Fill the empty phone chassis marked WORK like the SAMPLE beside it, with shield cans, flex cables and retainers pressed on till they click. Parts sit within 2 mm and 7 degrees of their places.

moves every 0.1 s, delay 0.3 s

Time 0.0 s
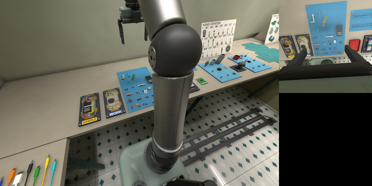C549 R497547379500600500594500533110e520522298

hold
R500505501500498500500
R499512503500494500491
R497526507500488500500
R496542511500481500493
R495552513500477500500
R494555514500475500493
R494556514500474500500
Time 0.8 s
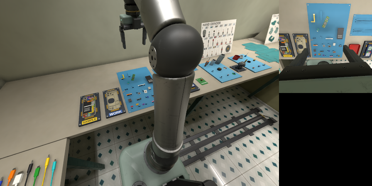C549 R496556381500600500589500546094e520522298

R494556515500474500500
R495555515501474500500
R494556514501474500500
R495555513500475500500
R495553514500475500500
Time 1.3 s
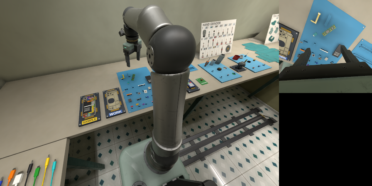C549 R493586389500600499557500582087e519524302

R496542511500480501500
R497528507500487501500
R498514504501493500500
R500505502
R500500500
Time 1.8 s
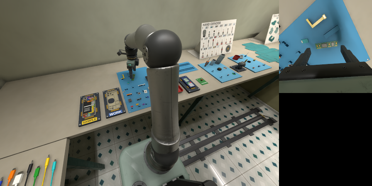C549 R490612395500600499519501598087e518528313

hold
hold
R500504500
R500511499
R500512499500499500500
R500508500
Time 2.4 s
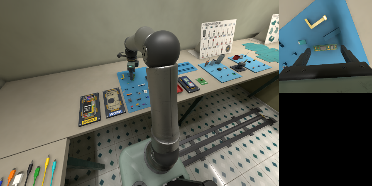C549 R490616396500600500513500599087e517529314

R500504500
hold
R500501500500500500496
hold
hold
R500501500500500500496
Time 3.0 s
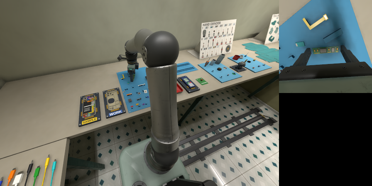C549 R490620396500600500512500599087e517530316

hold
R500501500500500500496
hold
R500501500500500500496
hold
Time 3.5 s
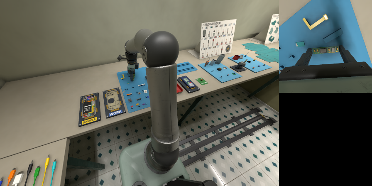C549 R490620396500600500512500599079e517530316

R500501500500500500496
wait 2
R500495500
R500489499
R497486494500499500500
R492488485500496500500
R484489471500492500500
R478490458500489500500
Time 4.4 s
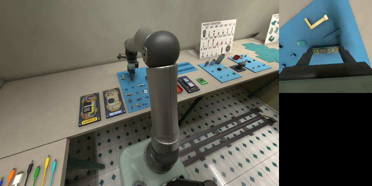C549 R490617395500600500512500599077e517529315

R474493451500487500500
R474496450499487500500
R474499450499487500500
R474502450499486500500
R474504451500486500500
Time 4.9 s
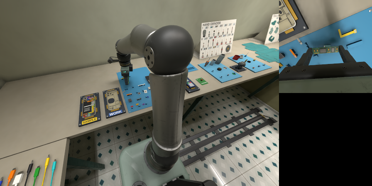C549 R479612375500600500494500600077e518523301

R476505454500488500500
R482506466499491500500
R489506479499495500500
R496503491
R499500497500499501500
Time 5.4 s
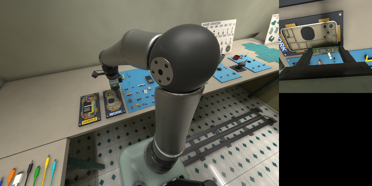C549 R467613351500600501472500596077e520520287

hold
R500500501500500500500
hold
R500501500
R500502500
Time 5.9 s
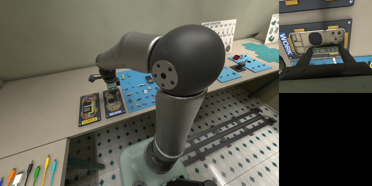C549 R464615346500600500467500594077e520519285

R500504501
R501505501
R501504500
hold
hold
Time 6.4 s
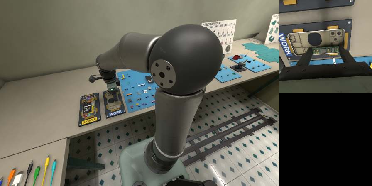C549 R464616346500600500467500594077e519519285

hold
R500499500500500500510
R500499500500500500504
hold
hold
hold
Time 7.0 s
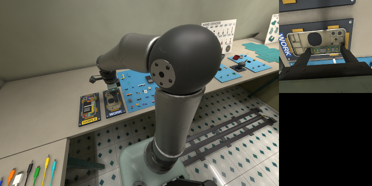C549 R464617346500600499467501594086e519519285

hold
R500497500
R501494501
R506493504
R514493510500500500504
R527494520
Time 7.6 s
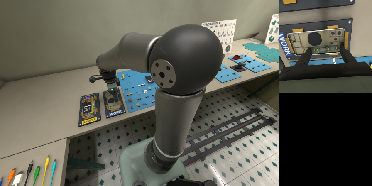C549 R464616346500600500467500594081e519519285

R540495529500500500506
R546496533
R547497534500500500503
R548498534
R548500534
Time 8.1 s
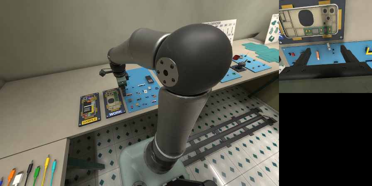C549 R476613354500600500467500594087e522519285

R547501534501500499500
R547503534
R547504533
R544506531
R532507523
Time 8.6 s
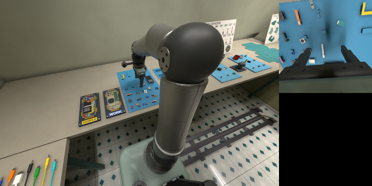C549 R504612375500600500467500594090e524520292

R519507514500499500500
R508505506
hold
hold
hold
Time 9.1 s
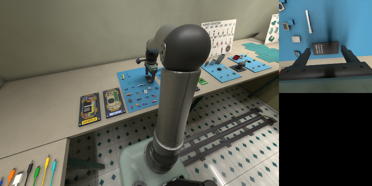C549 R522615387500600499466500594090e527523303

R500503500500501500500
R500506499
R500505499
hold
hold
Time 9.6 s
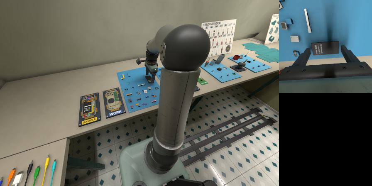C549 R522616387500600500466500594090e527524304

R500500500500500500496
hold
R500500500500500500496
hold
R500500500500500500496
hold
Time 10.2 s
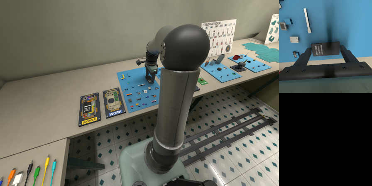C549 R522617387500600500467500594086e527524304

R500500500500500500496
hold
R499500501500500500496
hold
R500500500
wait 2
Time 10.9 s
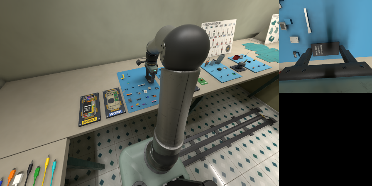C549 R522617387500600500467500594081e527524304

R500496500
R499493499
R494492495
R487492490
R474492480
R463494471
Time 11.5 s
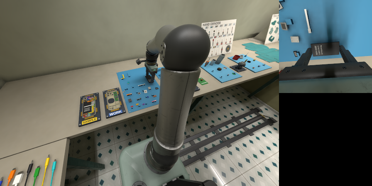C549 R522616387500600500467500594081e527524303

R458495466
R457496465
R456497465
R456499465
R456500465
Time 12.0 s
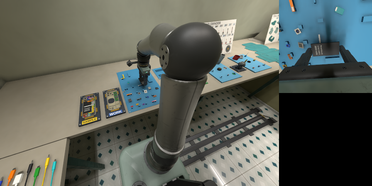C549 R506612375500600500467500594081e525520293

R456501465
R456502466
R456503466
R457503466
R460504468
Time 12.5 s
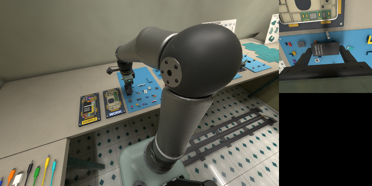C549 R482612356500600500467500594081e523519283

R470506477
R482506486
R492503494
hold
hold
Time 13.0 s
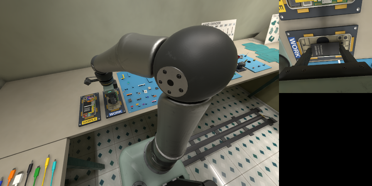C549 R461614339500600500467500594081e521519282

hold
R500501500
R500502500
R500504500
R501505500
hold
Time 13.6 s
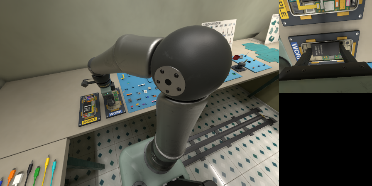C549 R459615337500600500467500594081e520519282

R500501500
hold
hold
R500500500500501500510
R500500500500501500504
R500500500500500500496
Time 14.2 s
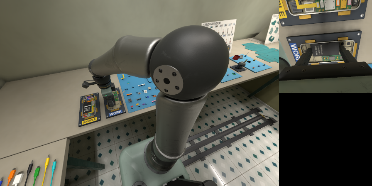C549 R459617337500600500467500594081e519519283

hold
hold
hold
hold
hold
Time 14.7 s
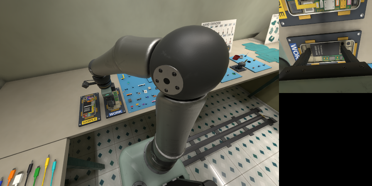C549 R459617337500600500467500594087e519519282

R500497500500500500497
R501494500
R507492499500499500493
R515493498500498500472
R529494497500497500500
R541494496500496500476
R548495494500496500500
R549498494500496500487
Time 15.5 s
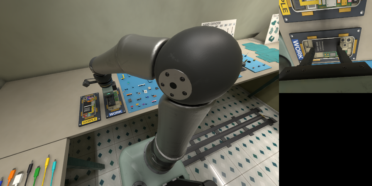C549 R462614337500600500466500594055e522518279

R550500494500495499500
R550501494500495499500
R549504494500495500500
R545506495500496500500
R533508496500497499500
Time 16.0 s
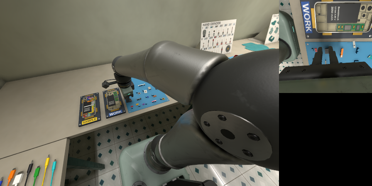C549 R484612334499600500459500591018e531518263

R520508498500498499500
R509505499
R503501500
hold
hold
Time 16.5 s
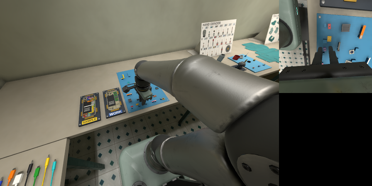C549 R508615331500600500452500588018e536519254

R500506500
R500511500
R500510500
R500506500
hold
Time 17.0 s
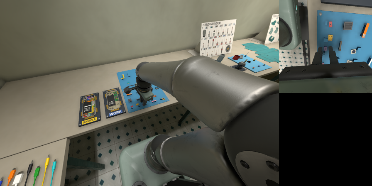C549 R509617331500600500452500588018e535519254

hold
R500500500500500500496
hold
R500500500500500500496
hold
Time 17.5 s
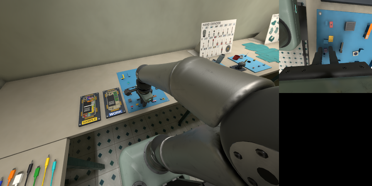C549 R509620331500600500452500588018e535519255

R500500500500500500497
hold
R500500500500500500497
hold
hold
